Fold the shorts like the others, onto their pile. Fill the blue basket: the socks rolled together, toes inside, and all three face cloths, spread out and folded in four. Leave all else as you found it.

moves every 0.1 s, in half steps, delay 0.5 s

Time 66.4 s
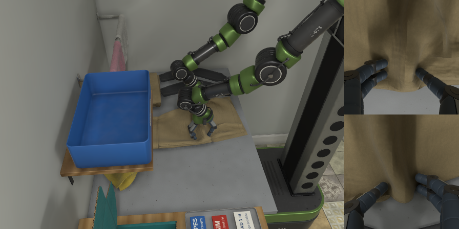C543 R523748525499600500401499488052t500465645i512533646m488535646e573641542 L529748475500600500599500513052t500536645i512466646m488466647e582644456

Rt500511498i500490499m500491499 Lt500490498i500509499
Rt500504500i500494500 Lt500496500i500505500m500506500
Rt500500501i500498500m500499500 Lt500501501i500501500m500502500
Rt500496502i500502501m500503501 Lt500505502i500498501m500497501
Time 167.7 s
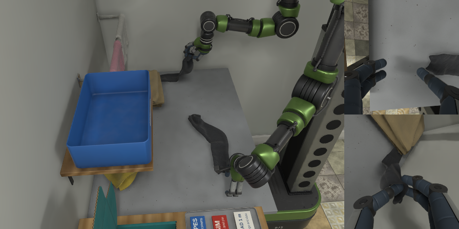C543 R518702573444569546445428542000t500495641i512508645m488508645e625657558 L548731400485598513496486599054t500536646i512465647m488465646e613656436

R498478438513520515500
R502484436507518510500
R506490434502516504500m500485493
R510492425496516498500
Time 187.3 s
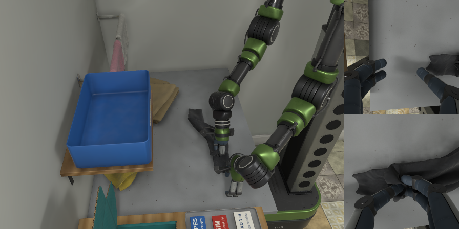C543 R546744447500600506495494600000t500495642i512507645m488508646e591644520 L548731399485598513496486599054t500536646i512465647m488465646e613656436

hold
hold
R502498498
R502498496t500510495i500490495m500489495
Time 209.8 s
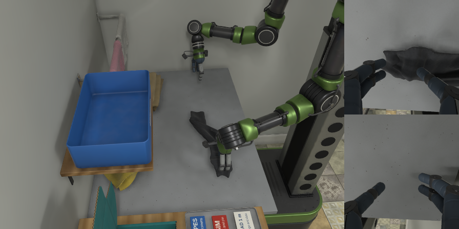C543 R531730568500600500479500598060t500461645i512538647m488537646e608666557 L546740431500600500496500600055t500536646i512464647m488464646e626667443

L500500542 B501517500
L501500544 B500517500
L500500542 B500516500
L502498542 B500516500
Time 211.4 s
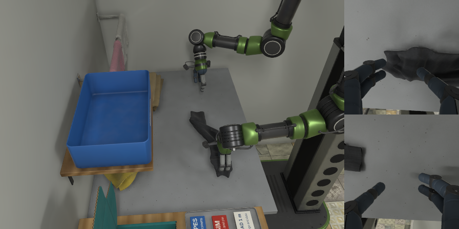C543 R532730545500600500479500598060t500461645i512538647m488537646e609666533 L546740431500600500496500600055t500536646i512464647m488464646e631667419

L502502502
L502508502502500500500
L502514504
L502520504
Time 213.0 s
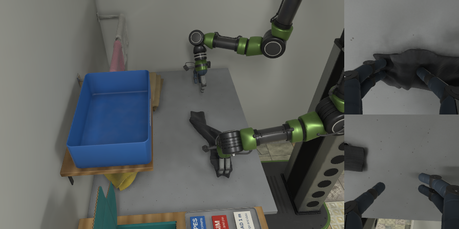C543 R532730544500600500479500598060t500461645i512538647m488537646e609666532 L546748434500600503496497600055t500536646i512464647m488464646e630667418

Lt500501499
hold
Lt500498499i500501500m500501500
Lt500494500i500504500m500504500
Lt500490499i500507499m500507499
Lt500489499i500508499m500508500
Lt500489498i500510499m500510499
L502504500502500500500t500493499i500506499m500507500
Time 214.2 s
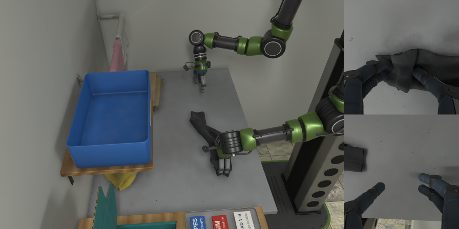C543 R532730544500600500479500598060t500461645i512538647m488537646e609666532 L546748434500600503496497600037t500525644i512472646m488471645e630667418

Lt500502501i500499501m500500501
Lt500503501m500499501
Lt500504501i500498501
Lt500501501i500500501m500501501
Lt500497500i500502500
Lt500493498i500505499m500504500
Lt500490497i500507498m500507499
Lt500490497i500508498m500507498
Lt500492498i500507499m500507499
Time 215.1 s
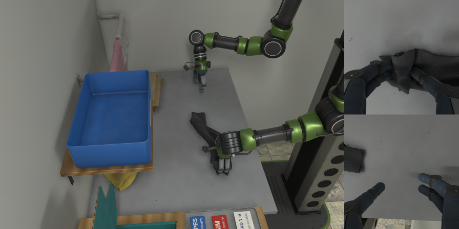C543 R532730544500600500479500598060t500461645i512538647m488537646e609666532 L546748434500600503496497600033t500525645i512476646m488475646e629667418

Lt500496500i500504500m500504500
Lt500500501i500501501m500501501
hold
Lt500501501m500499501
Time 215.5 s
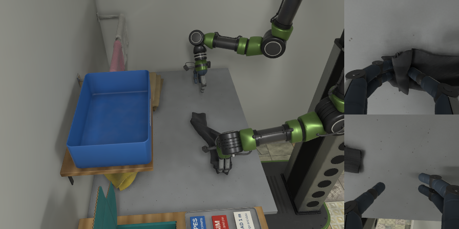C543 R532730544500600500479500598060t500461645i512538647m488537646e609666532 L546748434500600503496497600018t500516643i512482645m488480645e629667418

Lt500499501i500502500m500501501
hold
Lt500494498i500505498m500505499
Lt500491497i500507498m500507498
Lt500487495i500510497m500510497
L502502498
Lt500486493i500513495m500512496
hold
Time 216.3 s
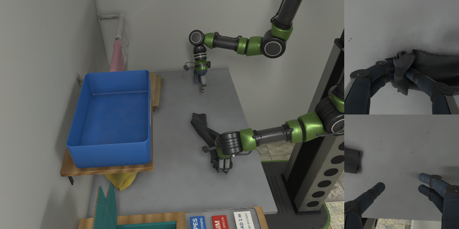C543 R532730544500600500479500598060t500461645i512538647m488537646e609666532 L546748434500600503496497600011t500513644i512485645m488484645e629667418

Lt500484492i500514494m500513495
Li500514494
L502502500m500513495
hold
hold
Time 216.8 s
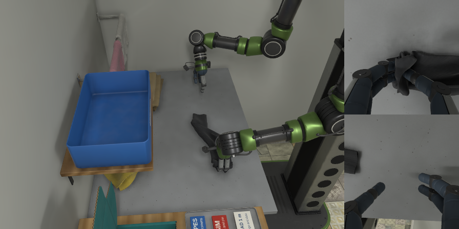C543 R532730544500600500479500598060t500461645i512538647m488537646e609666532 L546748434500600503496497600003t500509642i512489645m488489644e629667418

Li500515494
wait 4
L502500500492500500500t500483491
L502498502486500499500
L502494504478500499500
L502490506472500500500
L502484508468500500500
L500482508464500500500
L500482508462500498500
L501482510462500498500
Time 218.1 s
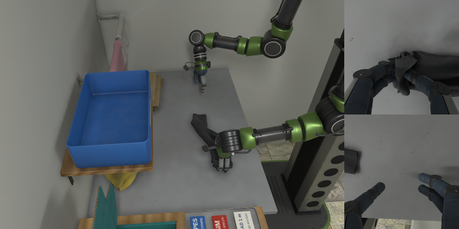C543 R532730544500600500479500598060t500461645i512538647m488537646e609666532 L546748434500600497496503600003t500509642i512489645m488489644e630667418

L501484510462500498500
L501486510464500498500m500514494
L501490510464500498500t500484492
L501492510466500500500
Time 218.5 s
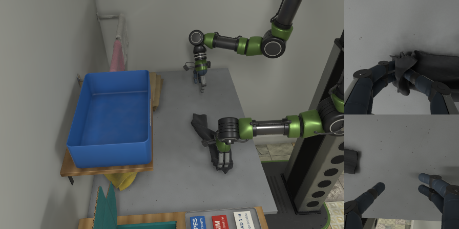C543 R532730544500600500479500598060t500461645i512538647m488537646e609666532 L546746434501598478496522598002t500508642i512489645m488489645e630667417

L501494512464500500500
L501496512464500500500i500516493
L501498514464500498500
L501498514462500498500
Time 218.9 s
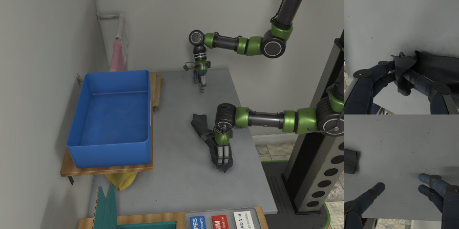C543 R532730544500600500479500598060t500461645i512538647m488537646e609666532 L546744436502591458496542591002t500508642i512489645m488488645e626667417

L501498514462500498500
L501496514464500498500
L501498514466500498500
L501498514466500500500
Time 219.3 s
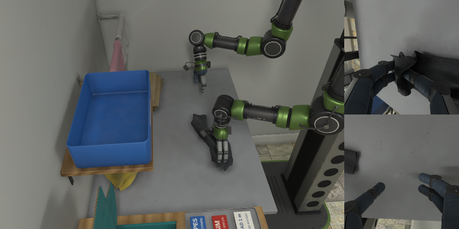C543 R532730544500600500479500598060t500461645i512538647m488537646e609666532 L546743437502581441497559581002t500507642i512488646m488488645e621667420

L503498512468500500500
L503498510470500500500
L502500506474500499500
L502500504478500499500
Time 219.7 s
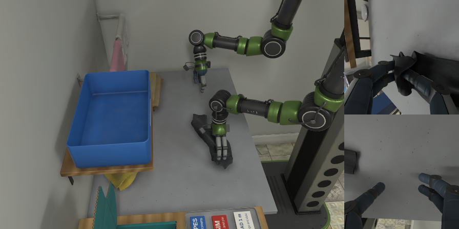C543 R532730544500600500479500598060t500461645i512538647m488537646e609666532 L546742439503567426498574567002t500507642i512488646m488488645e614666425

L500500502486500499500
hold
hold
hold
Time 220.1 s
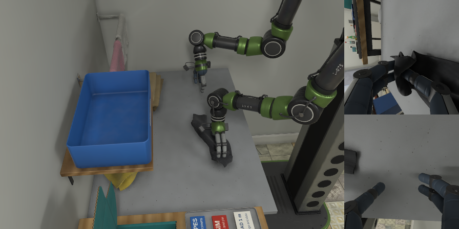C543 R532730544500600500479500598060t500461645i512538647m488537646e609666532 L546742441503553415498585553002t500507641i512488646m488488645e608665430

hold
hold
hold
L502500498
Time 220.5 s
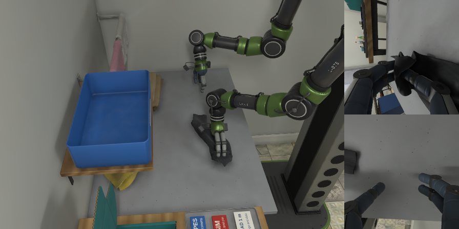C543 R532730544500600500479500598060t500461645i512538647m488537646e609666532 L546742441504547412498588547002t500506641i512488646m488488645e606664433

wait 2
L502500502
L502500506
L501502512502500502500
L501502518504500502500
L501502518
L501500516506500500500t500486493i500516493
Lt500487494i500515493m500514494
L502498502t500488495i500515494m500513495
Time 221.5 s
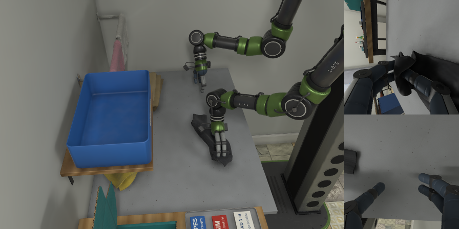C543 R532730544500600500479500598060t500461645i512538647m488537646e609666532 L546742442503547412498588547002t500506641i512488646m488488645e606664434

L502496496502500500500t500492497i500511496m500510496
L502492496t500503501i500502499m500502499
L502490496504500500500t500510503i500496500m500497500
L502488496t500512504i500494501m500495501
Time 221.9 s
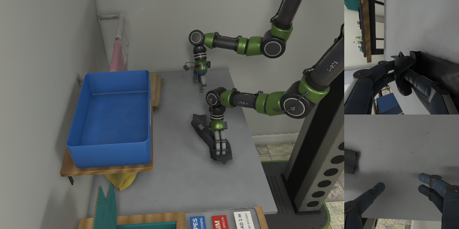C543 R532730544500600500479500598060t500461645i512538647m488537646e609666532 L546743445503550413498587550002t500507641i512488646m488488645e605663434

L502488494t500513503i500491501m500492501
L502488494502500502500t500508501i500494500m500494501
L504488494t500505500i500495500m500495500
L502488494i500497500m500496500
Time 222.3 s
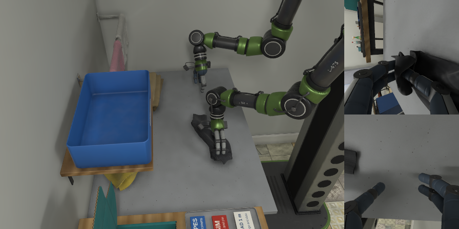C543 R532730544500600500479500598060t500461645i512538647m488537646e609666532 L546742444503551414498586551006t500510643i512487646m488487646e606664434

L502490496502500500500t500504500i500495500m500495500
L502492498
L502494502
L502494508t500502500i500498500m500498500
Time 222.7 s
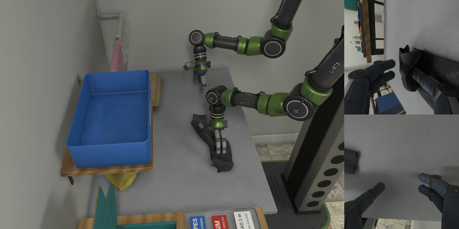C543 R532730544500600500479500598060t500461645i512538647m488537646e609666532 L546740444503552415498585552026t500522646i512479647m488480647e608664432

L501496518
L499496526i500499500
L500496532m500499500
L500496534t500501500i500499500m500499500
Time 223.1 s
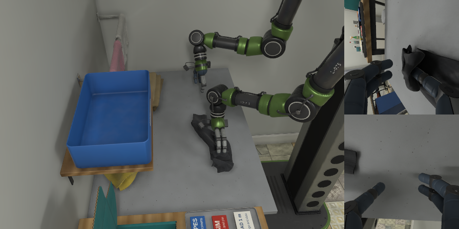C543 R532730544500600500479500598060t500461645i512538647m488537646e609666532 L546739443503553415498585553034t500526646i512475647m488475647e608664431

L500496532
L500496530502500500500i500499500m500499500
L501492524510500501500
L501488516520500501500t500501500i500499500m500499500
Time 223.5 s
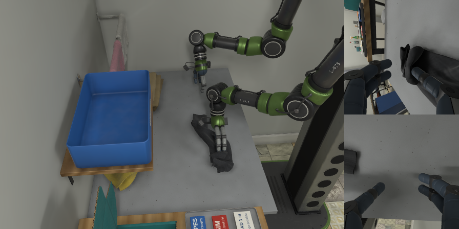C543 R532730544500600500479500598060t500461645i512538647m488537646e609666532 L546738447503553415498585553036t500527646i512474647m488474647e607664433

L503482512532498502500
L500476508540498502500i500499500m500499500
L500470508546500501500
L500468506548500501500t500501500i500499500m500499500
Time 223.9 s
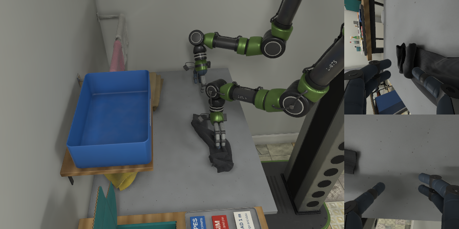C543 R532730544500600500479500598060t500461645i512538647m488537646e609666532 L545738452503554416498584554038t500528646i512473647m488473647e605663436

L502468504548500501500
L502472502546500503500i500499500m500499500
L502476500542500504500
L502482500534500502500
